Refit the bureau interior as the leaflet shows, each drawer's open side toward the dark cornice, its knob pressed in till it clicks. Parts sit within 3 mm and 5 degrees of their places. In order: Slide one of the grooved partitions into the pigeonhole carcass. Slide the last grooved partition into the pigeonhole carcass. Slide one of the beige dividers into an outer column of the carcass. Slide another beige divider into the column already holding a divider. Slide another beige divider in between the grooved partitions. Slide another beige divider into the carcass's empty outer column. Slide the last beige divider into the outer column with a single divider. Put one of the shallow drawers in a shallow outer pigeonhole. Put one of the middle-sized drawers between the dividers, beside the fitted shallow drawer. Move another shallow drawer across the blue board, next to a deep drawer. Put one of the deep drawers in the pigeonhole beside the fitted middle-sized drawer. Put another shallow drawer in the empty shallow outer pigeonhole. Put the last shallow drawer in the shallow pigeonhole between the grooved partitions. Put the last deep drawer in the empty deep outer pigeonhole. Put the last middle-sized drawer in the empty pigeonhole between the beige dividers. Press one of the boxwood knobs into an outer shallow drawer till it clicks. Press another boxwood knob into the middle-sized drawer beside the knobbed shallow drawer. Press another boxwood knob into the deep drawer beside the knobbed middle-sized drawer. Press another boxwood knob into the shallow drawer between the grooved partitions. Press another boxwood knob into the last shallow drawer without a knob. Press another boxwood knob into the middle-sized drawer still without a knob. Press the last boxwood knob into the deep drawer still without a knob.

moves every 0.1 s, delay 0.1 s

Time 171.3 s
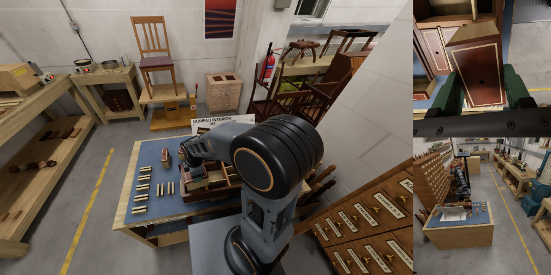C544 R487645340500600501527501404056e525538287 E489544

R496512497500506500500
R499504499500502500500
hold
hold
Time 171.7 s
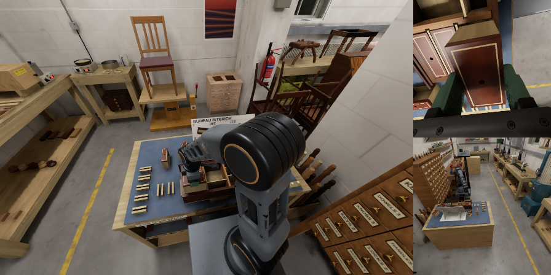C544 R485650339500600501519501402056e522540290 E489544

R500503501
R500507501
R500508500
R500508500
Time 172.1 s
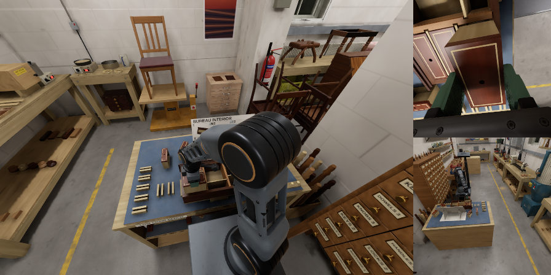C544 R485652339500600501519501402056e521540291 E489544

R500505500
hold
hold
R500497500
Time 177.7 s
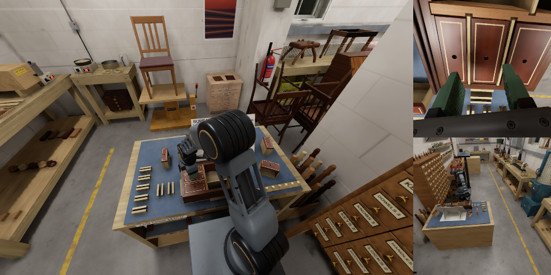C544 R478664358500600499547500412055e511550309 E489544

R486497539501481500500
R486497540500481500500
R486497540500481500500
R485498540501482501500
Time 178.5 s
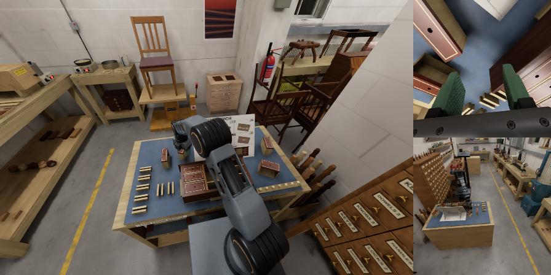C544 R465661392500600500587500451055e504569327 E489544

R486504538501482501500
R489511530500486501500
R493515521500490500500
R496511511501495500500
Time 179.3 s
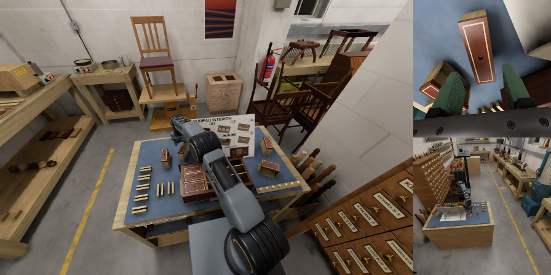C544 R459666408500600500597500477055e499591337 E489544

R501510505
R503519509
R503522509
R501519505
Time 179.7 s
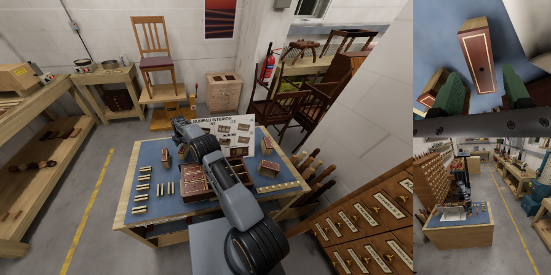C544 R460672411500600500597500476055e499596339 E489544

R500511501
hold
hold
hold
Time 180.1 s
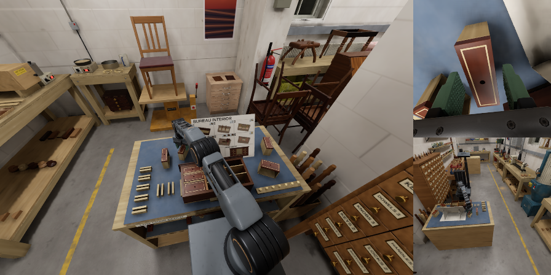C544 R460676411500600500597500476055e499601340 E489544

R500500501500500500460
R500500500500500500460
R500500500500500500460
hold
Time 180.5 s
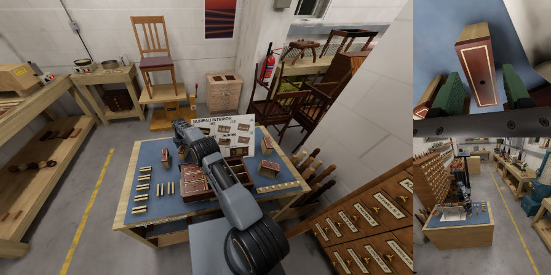C544 R460676411500600500597500476049e499601340 E489544

R500500500500500500460
R501500500500500500460
hold
hold
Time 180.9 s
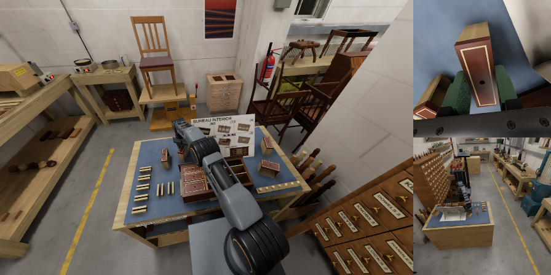C544 R460676411500600500597500476036e499601340 E489544

R500500500
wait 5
R500484500
R500467499
R500453496500501500500
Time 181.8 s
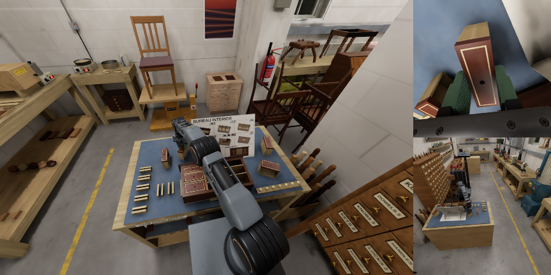C544 R460669411500600501597500476036e500596339 E489544

R500448493500502500500
R500445489500504500500
R501448482499506500500
R502456472499510500500
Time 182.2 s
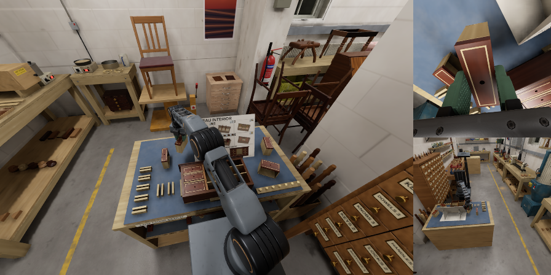C544 R460649408499600501596501472036e501584335 E489544

R505464465500514500500
R517476465500517499500
R530487469499519499500
R541496476499519500500
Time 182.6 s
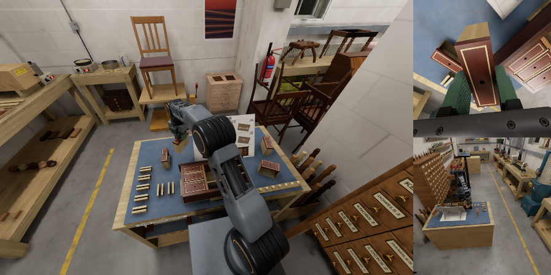C544 R465636394500600501588501452036e506564324 E489544

R548501482500519500500
R552504486500519500500
R554506489499518500500
R554507490499517499500
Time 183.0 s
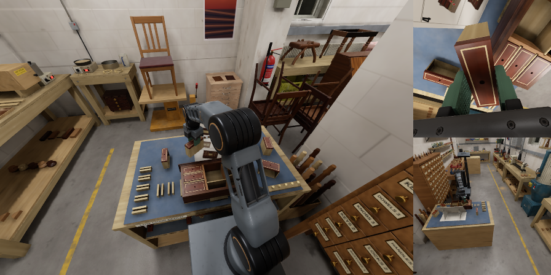C544 R486636386499600501570501429036e516552315 E489544

R554507491500517499500
R554507491500517499500
R554507492500517500500
R554508492500517500500
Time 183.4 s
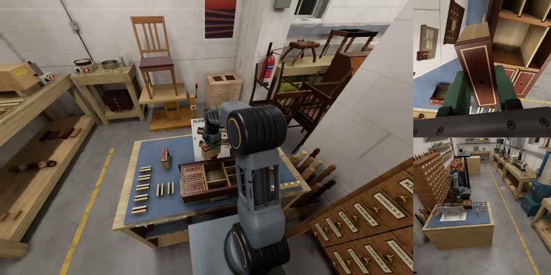C544 R510639382500600500550500413036e526547311 E489544

R553508492500517499500
R550510492500516499500
R544513494500514499500
R533518495500510500500
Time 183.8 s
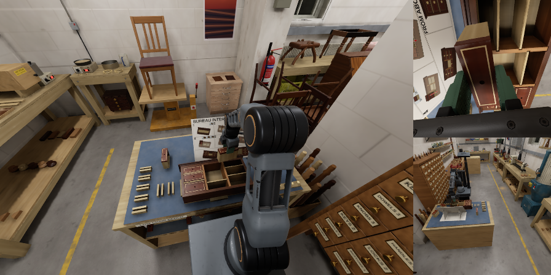C544 R535644379500600501524501403036e535545309 E489544

R521520497500507500500
R509512499
hold
R500500500
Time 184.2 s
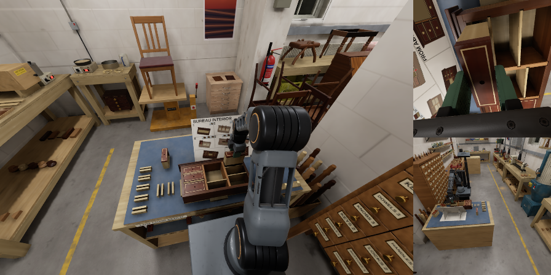C544 R540650378500600501518501402036e538546311 E489544

hold
hold
R501504500
R501509500
R501512500
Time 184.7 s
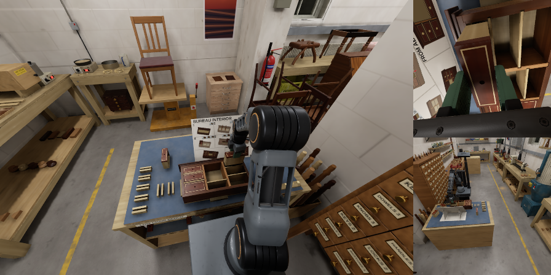C544 R541651378500600501519501402036e538547311 E489544

R500514500
R500521500
R500528500
R500531500
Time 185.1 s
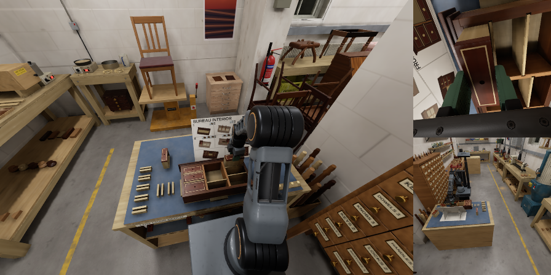C544 R541659378500600500518500402036e538549315 E489544

R500530500
R500523500
R500515500
R500507499
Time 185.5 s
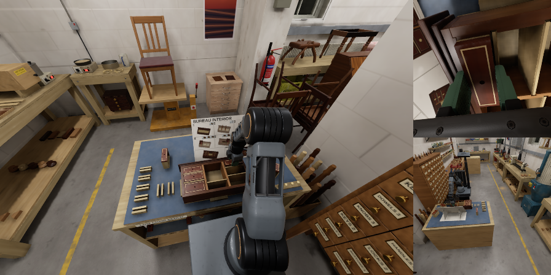C544 R541671378500600501518501402036e538555323 E489544

hold
hold
R500500500500500500515
R500500500500500500505
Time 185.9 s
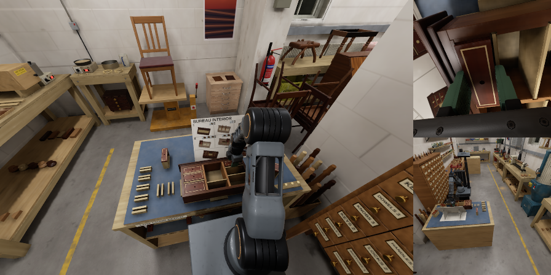C544 R541672377500600501519501402036e538556324 E489544

hold
hold
R498498501
R491489502499497500500
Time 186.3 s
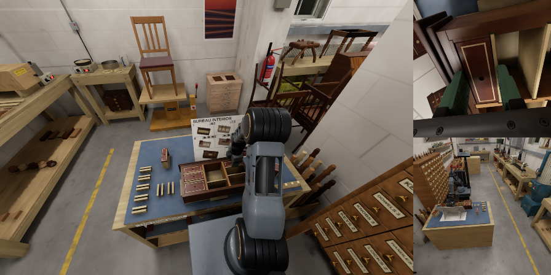C544 R541672378500600501519501402041e538556324 E489544

R482480503500492500511
R469481504500487500500
R459489506500483501500
R456494506500481501500
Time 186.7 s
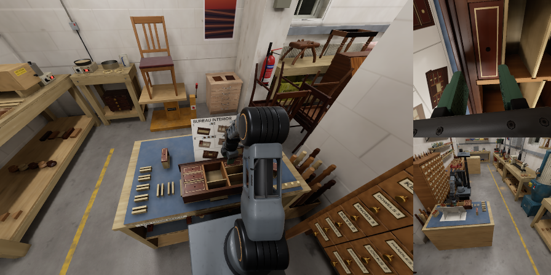C544 R530665379500600501532501405049e534553321 E489544

R455497506500481501500
R455498506500481501500
R455498507500481502500
R456498506500481502500
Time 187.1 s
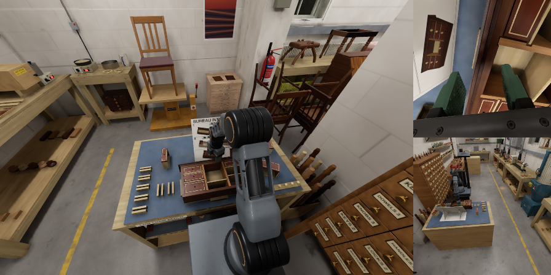C544 R510664382499600500558501419052e526554321 E489544

R456498506500481501500
R455498506500481501500
R455498506500481502500
R456498506501482502500
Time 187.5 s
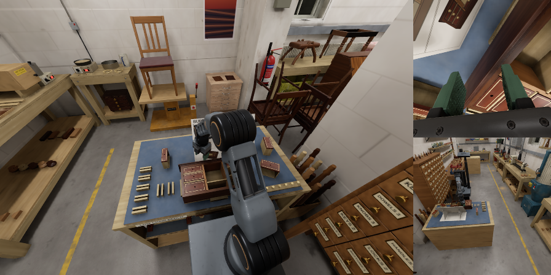C544 R491663384497600500579502439052e517558323 E489544

R456497507501481501500
R455497507501481501500
R455498506500481501500
R455498506500481502500
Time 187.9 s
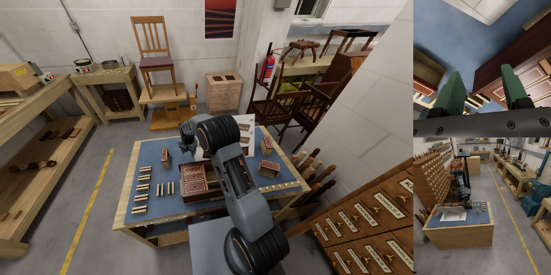C544 R471662387496600500593504464052e508563325 E489544

R455498507501482502500
R455498507501482502500
R456499506501481501500
R456501506501481501500
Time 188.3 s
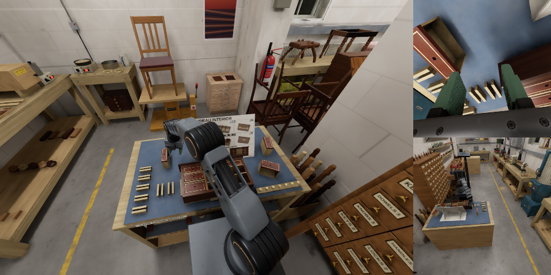C544 R451661390494600499599506492052e499572327 E489544

R457505506501482502500
R466512505501486502500
R477516503501491501500
R489511501501495501500
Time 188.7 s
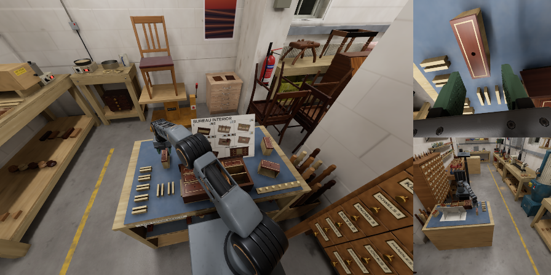C544 R435664392493600498599507516052e490587329 E489544

R497504501
hold
hold
R498511505
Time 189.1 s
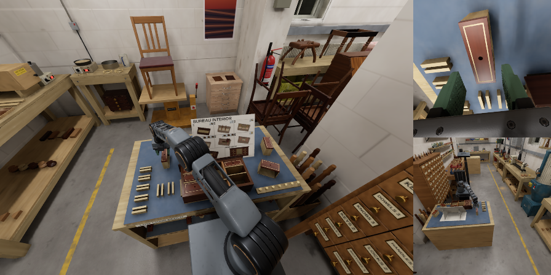C544 R433666392493600499598507519052e488591330 E489544

R497522510
R497525509
R498519504
R500510501500500500500
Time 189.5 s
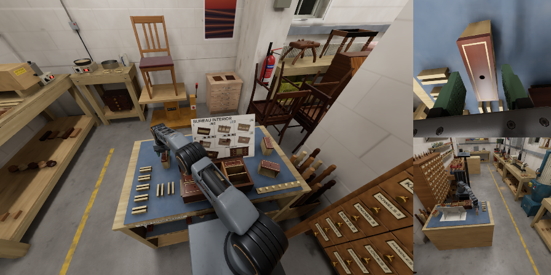C544 R432674395493600499598507519052e487600332 E489544

R500504500
hold
R500500500500500500460
R500499500500500500460
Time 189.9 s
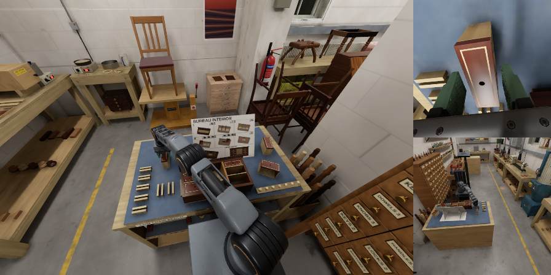C544 R432676395493600499598507519052e487603332 E489544

R500500500500500500460
R500500500500500500460
R500500500500500500461
hold
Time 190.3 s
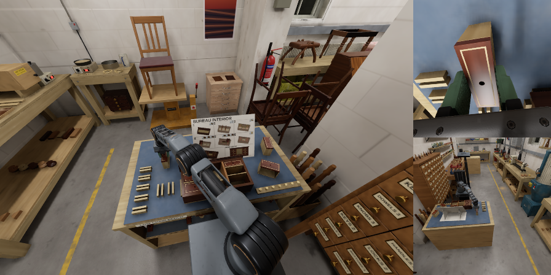C544 R432676395493600499598507519036e487603332 E489544

hold
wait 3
R501484500
R502467499500499500500
R506454496500497500500
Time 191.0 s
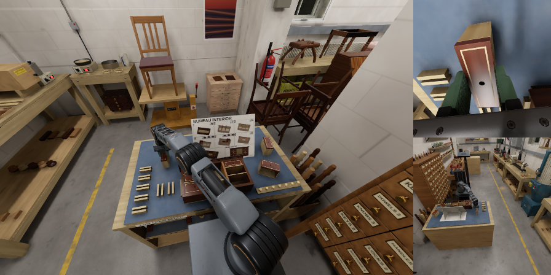C544 R432672395493600499598507519036e487601332 E489544

R512451493500494500500
R521453487500489499500
R530461481500484499500
R539475476500480499500
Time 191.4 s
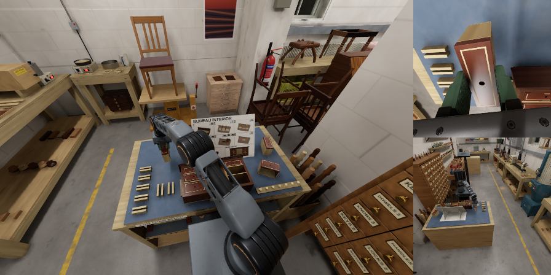C544 R441650390493600499594507534036e494576326 E489544

R545487472500476499500
R547495470500475499500
R547497470500474499500
R548498470499474499500
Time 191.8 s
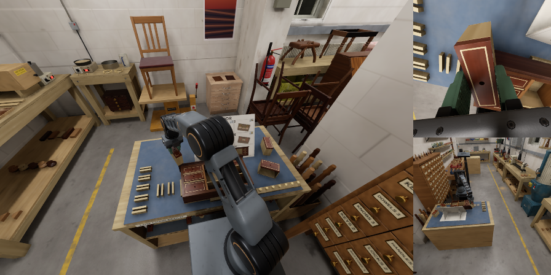C544 R458646379495600498578506562036e503561319 E489544

R547498470499475499500
R547498470499475499500
R547498470499474499500
R547498471499474499500
